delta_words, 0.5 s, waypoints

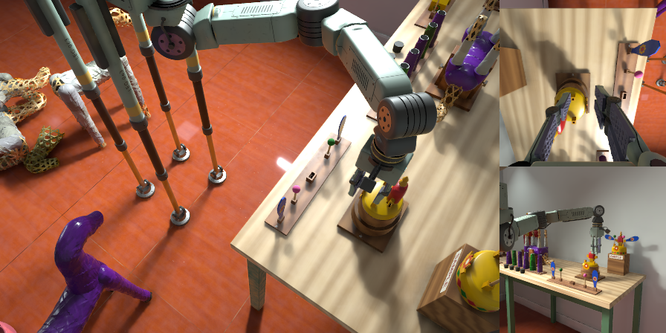R 244 679 375, 1 100 0, -81 1 59, 41. Base. Camera 882, -2 84 55, 100 2 0

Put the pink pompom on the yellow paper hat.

R left 121 down 42 away 62 tipleft 1 B500500500
